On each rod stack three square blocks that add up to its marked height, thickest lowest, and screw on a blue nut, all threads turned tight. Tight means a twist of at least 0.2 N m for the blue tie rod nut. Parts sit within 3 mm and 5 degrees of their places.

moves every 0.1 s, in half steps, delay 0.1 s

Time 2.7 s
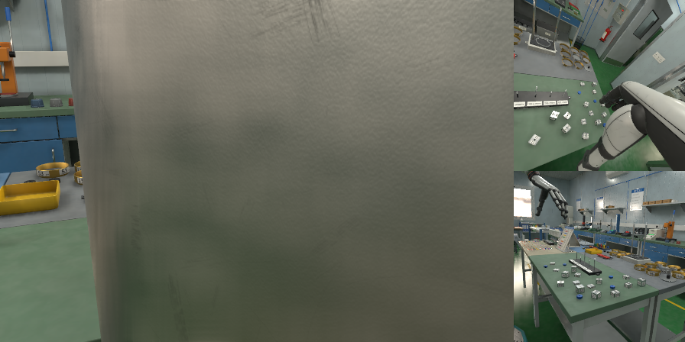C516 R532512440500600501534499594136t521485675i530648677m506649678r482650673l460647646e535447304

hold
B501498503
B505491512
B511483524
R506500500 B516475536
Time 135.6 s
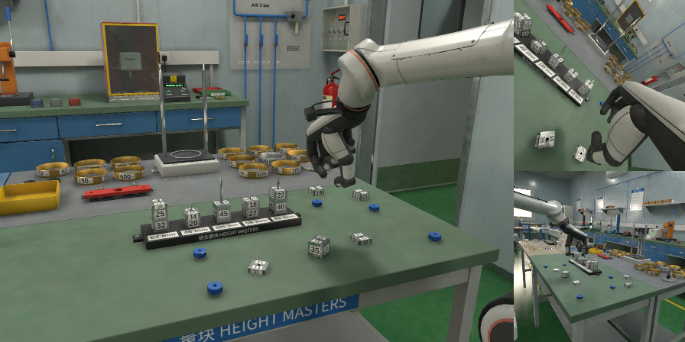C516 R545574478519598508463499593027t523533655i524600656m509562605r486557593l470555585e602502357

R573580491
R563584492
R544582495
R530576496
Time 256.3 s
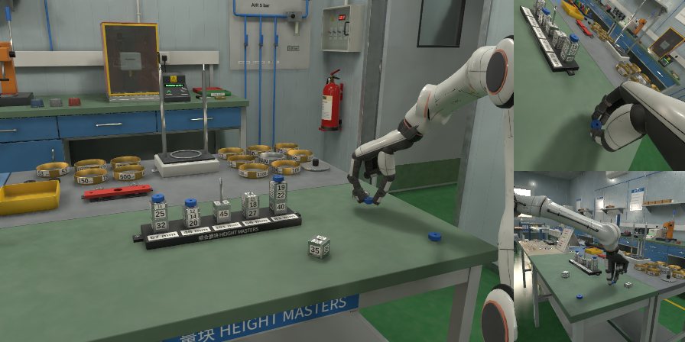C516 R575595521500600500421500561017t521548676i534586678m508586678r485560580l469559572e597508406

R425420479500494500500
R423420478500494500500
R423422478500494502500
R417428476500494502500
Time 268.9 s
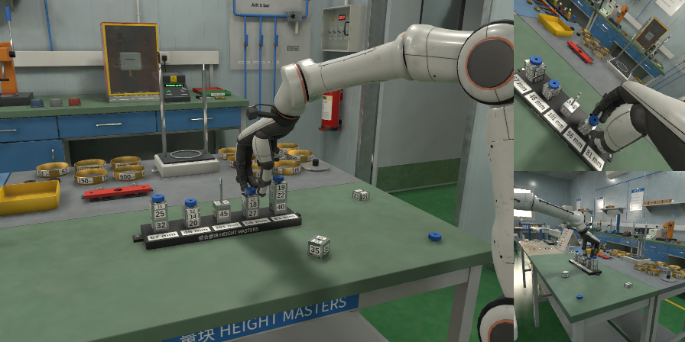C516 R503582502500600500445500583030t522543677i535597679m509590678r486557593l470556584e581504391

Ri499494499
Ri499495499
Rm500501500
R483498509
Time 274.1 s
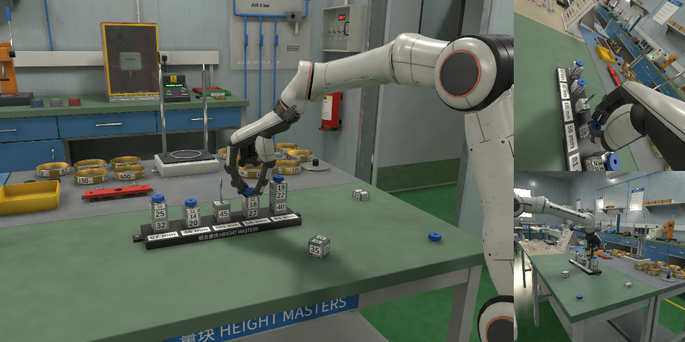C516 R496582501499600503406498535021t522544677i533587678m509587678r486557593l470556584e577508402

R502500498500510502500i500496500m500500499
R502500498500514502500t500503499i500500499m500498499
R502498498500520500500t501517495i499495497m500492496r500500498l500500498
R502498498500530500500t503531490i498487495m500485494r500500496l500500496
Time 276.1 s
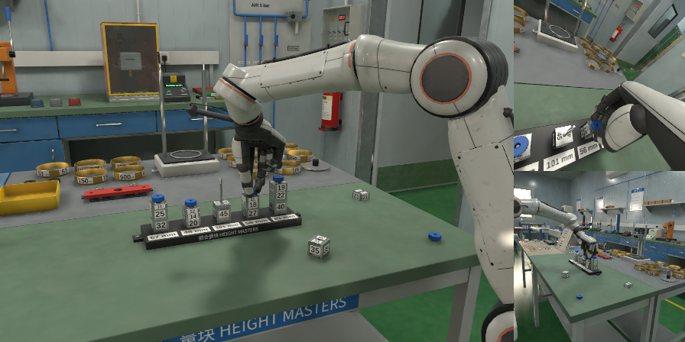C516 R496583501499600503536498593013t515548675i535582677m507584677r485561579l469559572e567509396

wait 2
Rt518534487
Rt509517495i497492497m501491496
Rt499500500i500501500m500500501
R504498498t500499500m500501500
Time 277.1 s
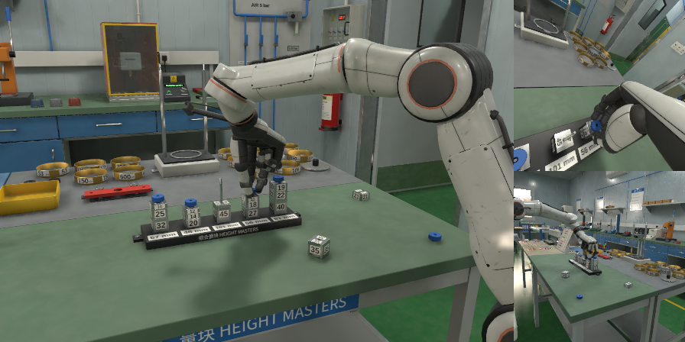C516 R496583501500600503543498590019t514545676i535585677m507585678r485561579l469559572e563511398

Rt506495501i499508501r500499506l501497508
Ri499505501m501504500r500498505l501498505
Rt503499501m501502500r500497508l502497505
R504490498500498502500t502498500i499502500m501503500l501498504
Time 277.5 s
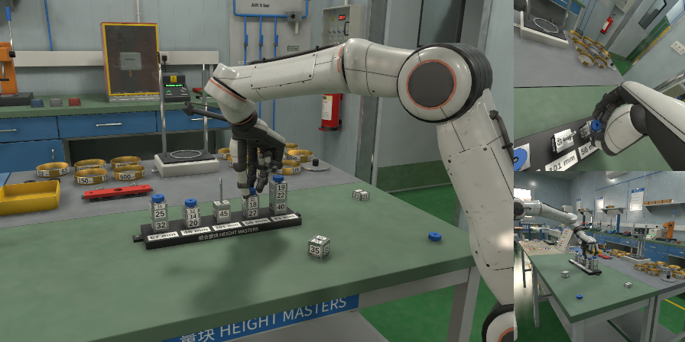C516 R496583501500600502543498590032t519539676i534593678m508592678r486560586l469556578e563511399

R506478496500494502500r500498506
R513462491500486500500t501499500r500500503l500500502
R517450487500478500500r500500503l500501502
R521446481500470500500
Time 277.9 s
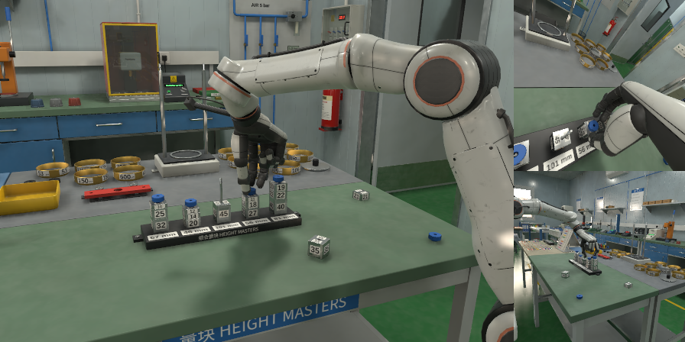C516 R498577500499600502536498593036t521538676i534595678m509595678r486557592l470554582e568508395

R524456478500466500500l501501502
R526472474500464500500
R530486472500464500500
R532496472498464502500
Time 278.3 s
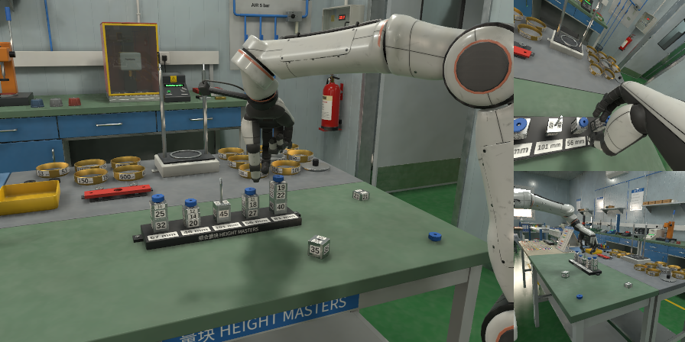C516 R502570496500600502514498599036t521538677i534595678m509595678r486558594l470556584e576505389

R532498470498464502500t500499500i500501500m500501500
R534496468500464502500t500493500i500506500m500507500
R535496464500464500500i500507500
R537498463500464500500i500505500
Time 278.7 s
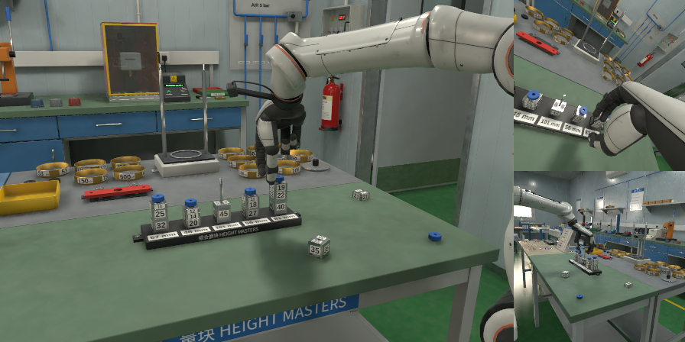C516 R509570488499600501483499598044t521534677i534599678m509599678r486558594l470556585e589501377

R539498461498464502500
R539496461498464502500
R539496461498464500500
R539498457498464500500
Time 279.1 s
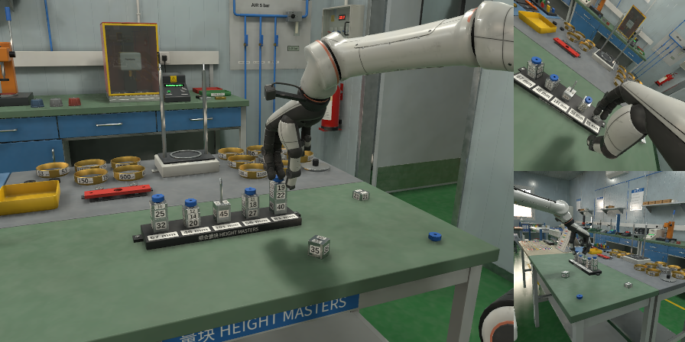C516 R517570480500600501456499590050t521531676i534602678m509602678r486558594l470556585e597501366

R541498455498464500500
R543502453498466500500
R544510451498464502500
R541530453498466500500
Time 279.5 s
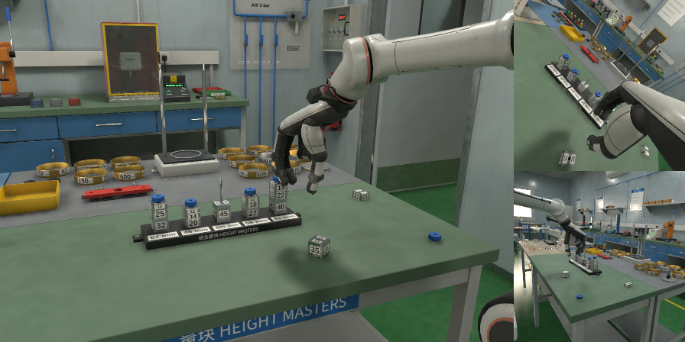C516 R526570469500600502433499574050t521531676i534602678m509602678r486558594l470556585e602503356

R539554457496470500500
R531572464496476500500
R520576477496486500500
R513568487496492498500
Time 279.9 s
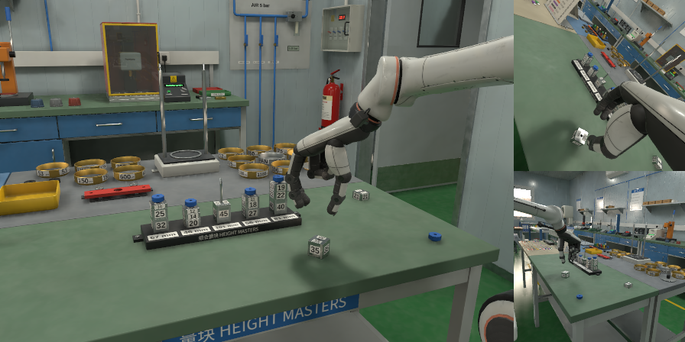C516 R532580462499600501420499560050t521531676i534602678m509602678r486558594l470556585e602504351

R506546494
R502522498500500500500
hold
hold
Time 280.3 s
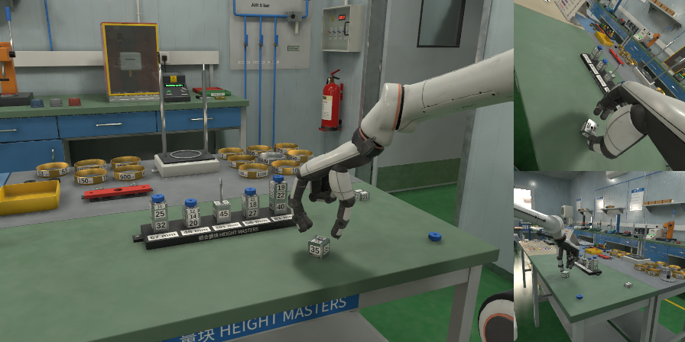C516 R534591460500600500418500557050t521531676i534602678m509602678r486558594l470556585e601503352

hold
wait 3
R500500502
hold
hold
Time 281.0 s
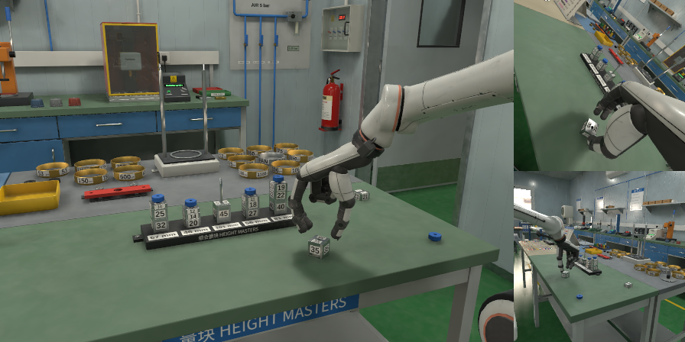C516 R534591460500600500418500557050t521531677i534602678m509602678r486558594l470556585e601503352

R500500500
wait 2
R500502498
R500504498
R500510498
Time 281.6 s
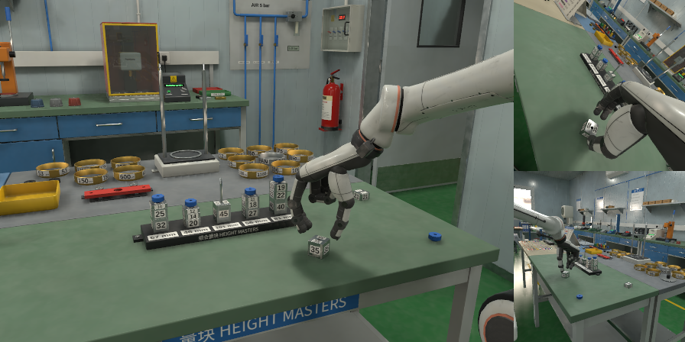C516 R534592460500600500418500557050t521531676i534602678m509602678r486558594l470556585e601503353

R500518498
R502522498
R502522500t500502500m500499500
R502518500t500507500i500495500m500494500
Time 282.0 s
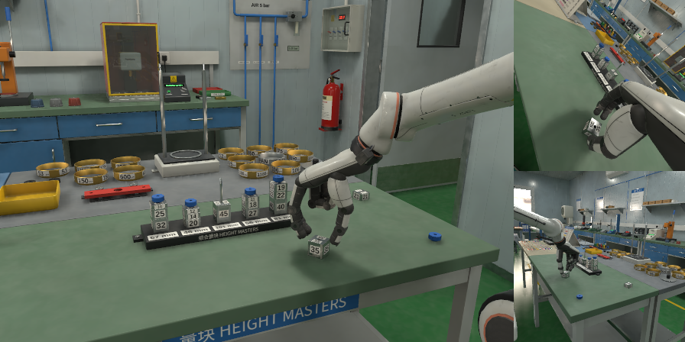C516 R534596460500600500418500557050t521531676i534602678m509602678r486558594l470556585e601503354

R500512500t500512500i500489500m500488500
Ri500489500
Rt501505499i500498500m500498499r500500499l500500499
R502500500t502517495i499496498m499494497r500500496l500500497
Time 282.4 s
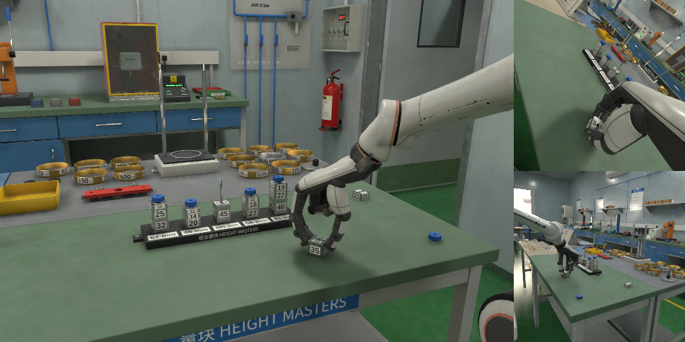C516 R533598460500600500418500557032t521540677i534593678m509593679r486558594l470556585e600503354

Rt503530490i498489496m499487494l501500496
Rt503534488i498484495m499483493r500500496l501501496
Rt503535487i498481494m499481492r500500496l501501496
Rr500500496
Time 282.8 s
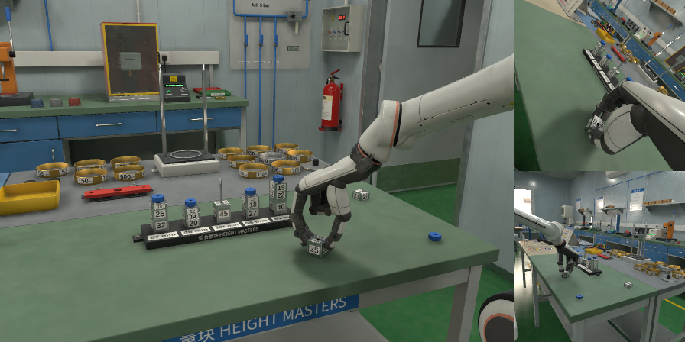C516 R534598460500600500418500557029t522543676i533594677m509593677r486557589l470556580e600503354

R496492504500502500500t503535487r500501496l501501497
R487482509500504500500m500482493r500501496l500501497
R473464518500508500500
R458444527500514500500t503534488i498482495r500501496l500501497
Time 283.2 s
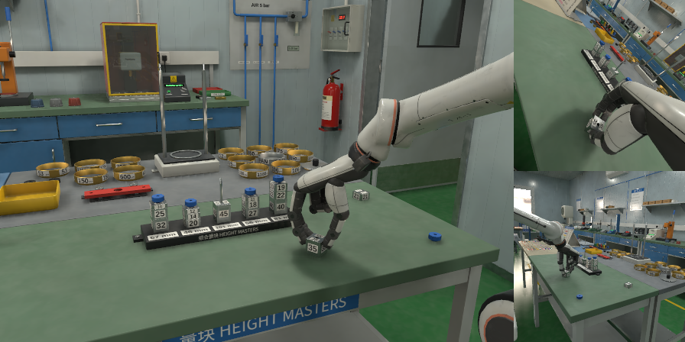C516 R531596461500600500419500559029t521543676i534593677m509593677r486558584l470558576e600503356

R445430534500516500500
R441424538502518500500t503532488i497484495m499483493r500501497l500501498
R439424538502518500500
R439426538502518502500t503530490i498485496m499484494r499502498l500501499
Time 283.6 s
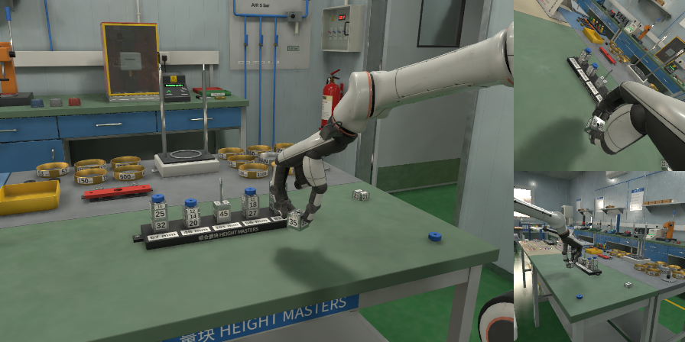C516 R521583468500600500426501568029t521543676i534593678m509593677r486559581l469559573e599502361

R437428540502520502500
R435432539500520500500t502529490m499485494r499502499
R431440543500522500500
R424452547502522502500t502528491i498486496
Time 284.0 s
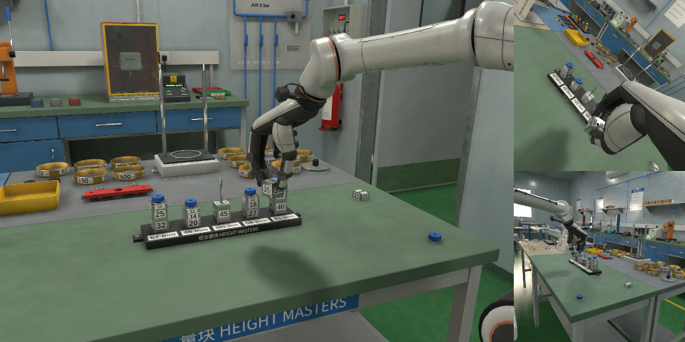C516 R505567478501600499439501579029t521543676i534593678m509593678r485561580l469560572e590501375

R420470550502524502500
R420486550502524500500t502527492m499486495
R426496547504522500500i498487496
R437502540504520500500t502526492
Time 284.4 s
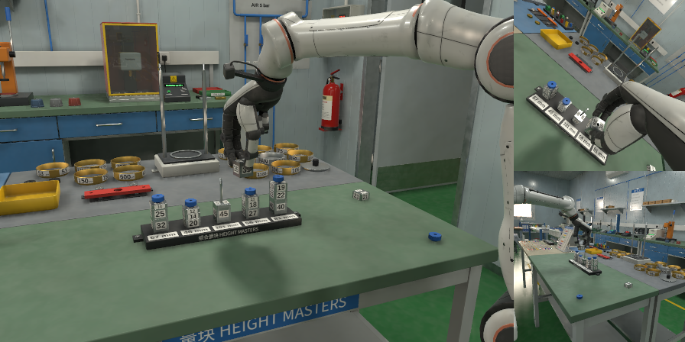C516 R488561489501600499454501589029t521543676i534593678m509593678r485561580l469560572e576505389

R456504527502514502500
R475506516502508502500
R489504507t502525492i498488496m500487495
R498502502
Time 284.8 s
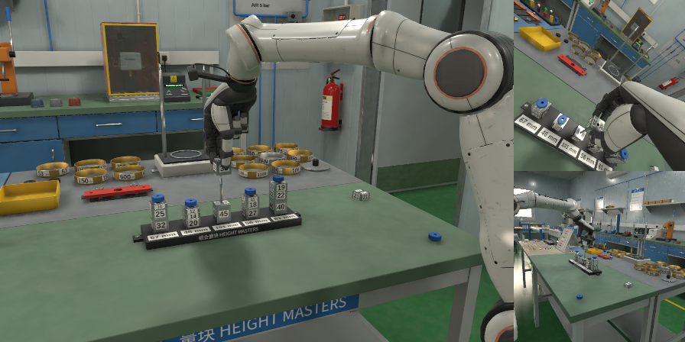C516 R479563494500600499463501593029t521543676i533593678m509593678r485561580l469560572e570507394

Rt502524492
R504496498t502525492m499486495
Rt502527491i499486496
Rt502528490m499485494
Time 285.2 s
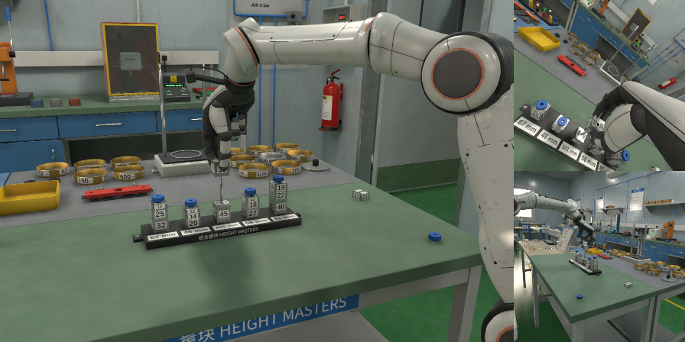C516 R479564495500600500463500593029t521543676i533593677m509593678r485561580l469560572e570507394

hold
Ri498486496
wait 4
R504496498
R504496498500502500500
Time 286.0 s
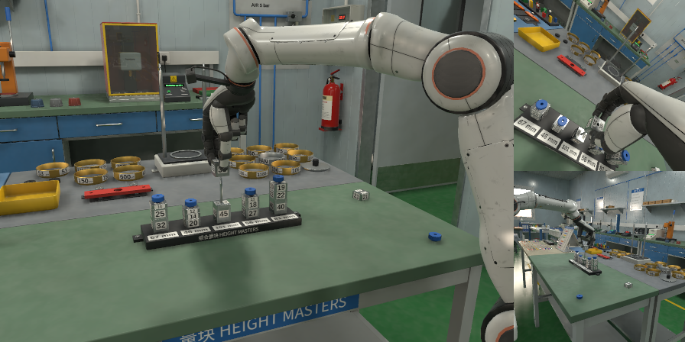C516 R479564495500600500463500593029t521543676i534593677m509593678r485561580l469560572e570507394

hold
hold
R504496498
R504498496
hold
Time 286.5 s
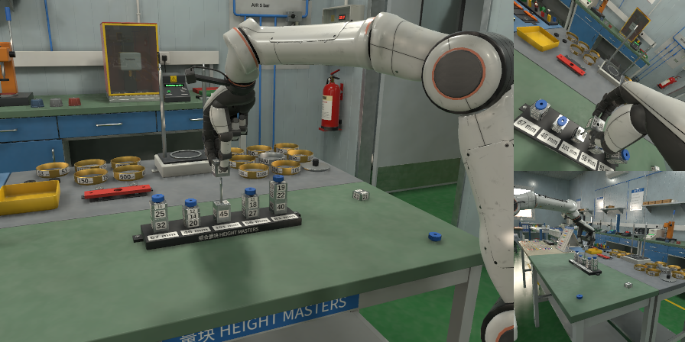C516 R479564494500600500464500593029t521543676i534593677m509593678r485561580l469560572e570507394

R504500496
R504498498
hold
hold
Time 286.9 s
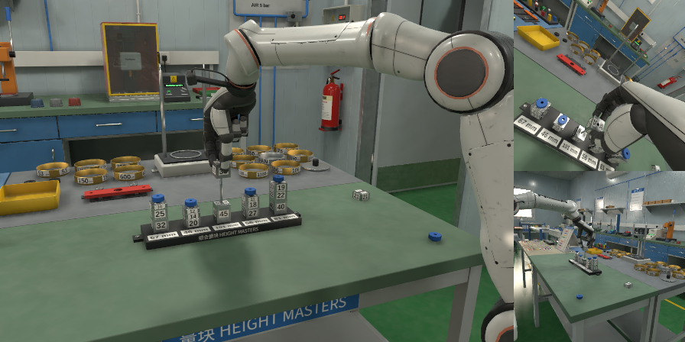C516 R479564494500600500464500593029t521543676i534593677m509593678r485561580l469560572e570507394

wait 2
R500496498500498500500
R500498500
R500502500502498500500
R502504498
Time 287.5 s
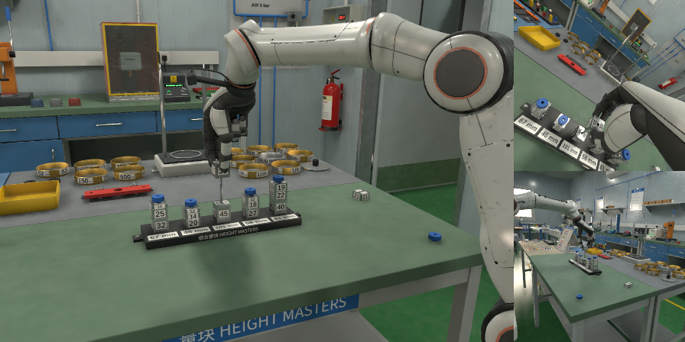C516 R479565494500600500463500593029t521543676i534593677m509593678r485561580l469560572e570507394

R504506498
R504508498
R502510498
R502514498
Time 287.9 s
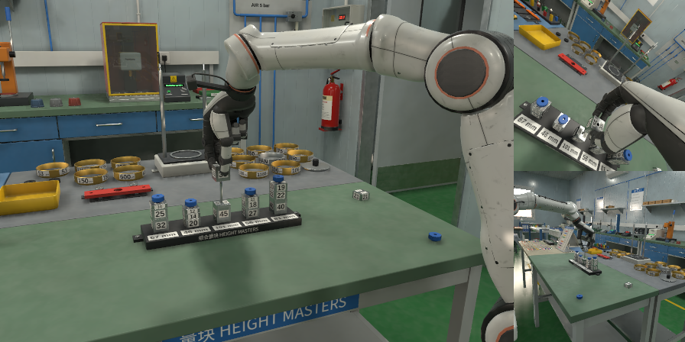C516 R479567494500600501462499593029t521543676i534593677m509593678r485561580l469560572e570507394

R502526500
R504540500
R504546498
R504544498t502522493i498489497m499488495
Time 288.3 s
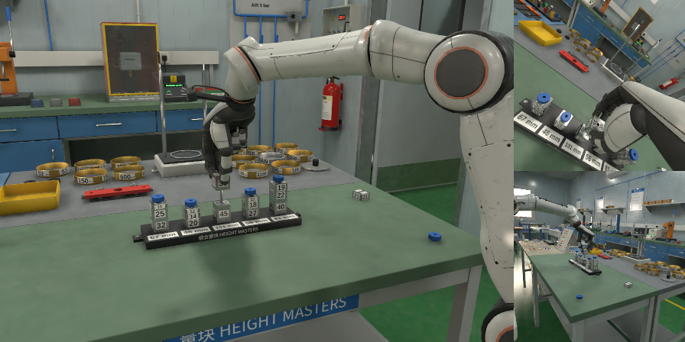C516 R479573494500600501462500593029t521543676i534593677m509593678r485561580l469560572e570507394

R502532498t501508498i499496499m500496499
R502518498t500499500i500501500m500501500
Rt500499500
Rt500499500i500502500m500502500
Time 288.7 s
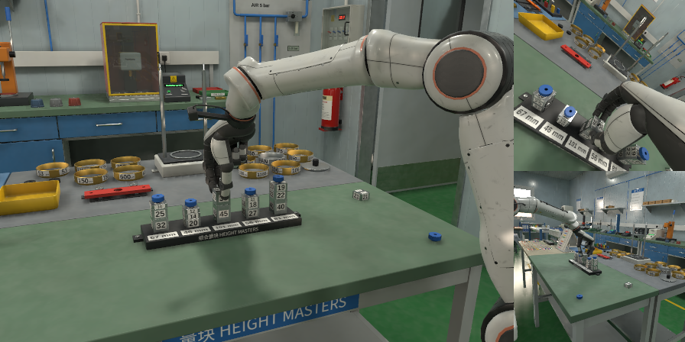C516 R479581494500600501462499593032t521541676i533594678m509594678r485561580l469560572e570507394

R502500500t500498500i500502500m500502500
Rt500493500i500506500m500506500r500499502l500499502
Rt500490500i500507500m500507500r500500505l500500504
Rt500493500i500504500r500498505l500498505
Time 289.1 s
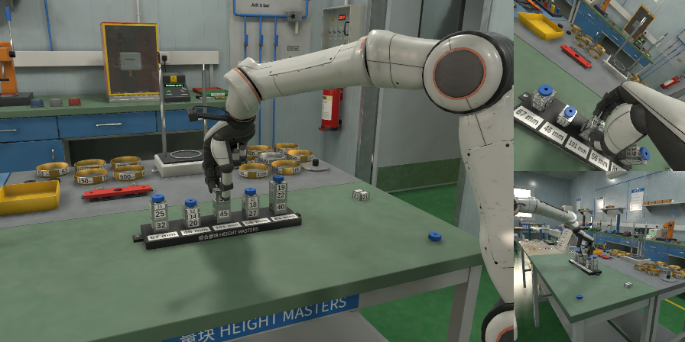C516 R479582494500600501462499593042t521536676i534599678m509599678r485560581l468559573e570507394

Rr501495506l501497508
R504496498r500497506
R506486498r500498505l501500503
R510472503i500501500l501500502
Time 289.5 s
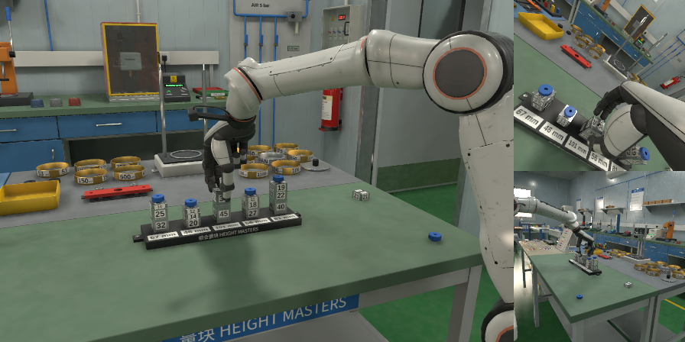C516 R479581494500600501462499593050t521531676i533601678m509602678r486556590l469556582e570507394

R525456512r500500503l501500502
R544446523500498500500
R570450535498496500500r500501502l500499502
R587460544498494500500r500501502
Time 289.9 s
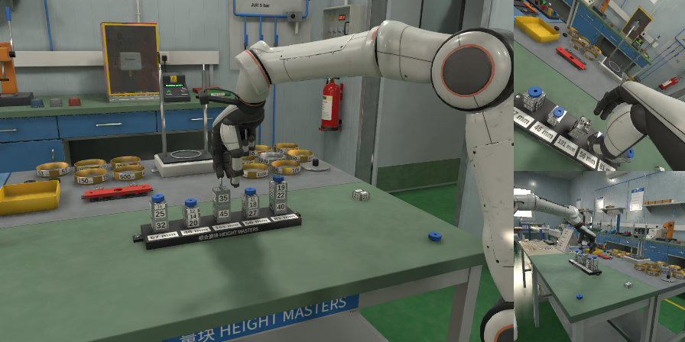C516 R486572498500600501461499592051t521531676i534602678m509602678r486556592l470556584e572506393

R595480549
R597492551500496500500l501500500
R597498551500496500500
R599498551500496500500
